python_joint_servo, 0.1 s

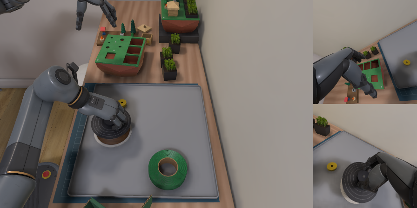R joints 56 53 -63 125 35 -92 106, 556 -79 77, 7 16 -99, 91 -42 0, 36, tips 17 18 123, 26 71 124, 6 72 124, -14 65 121. L joints 53 64 -27 122 61 -97 55, 571 197 251, 0 0 -100, -100 0 0, 96, tips 17 13 122, 29 -106 123, 6 -107 125, -18 -107 121. Torso joints 553. Camera 565 -545 670, 19 62 -76, 96 -28 2
right.servo_j([0.976, 0.929, -1.105, 2.175, 0.608, -1.609, 1.850])
right.gripper.move(0.036)
right.move_thumb(0.017, 0.018, 0.123)
right.move_index(0.026, 0.071, 0.124)
right.move_middle(0.006, 0.072, 0.124)
right.move_ring(-0.014, 0.065, 0.121)
left.servo_j([0.931, 1.118, -0.473, 2.131, 1.064, -1.686, 0.964])
left.gripper.move(0.096)
left.move_thumb(0.017, 0.013, 0.122)
left.move_index(0.029, -0.106, 0.123)
left.move_middle(0.006, -0.107, 0.125)
left.move_ring(-0.018, -0.107, 0.121)
torso.move(0.553)

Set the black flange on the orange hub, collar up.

right.servo_j([0.967, 0.928, -1.113, 2.174, 0.595, -1.602, 1.854])
right.gripper.move(0.021)
right.move_thumb(0.019, 0.037, 0.119)
right.move_index(0.025, 0.058, 0.121)
right.move_middle(0.006, 0.065, 0.122)
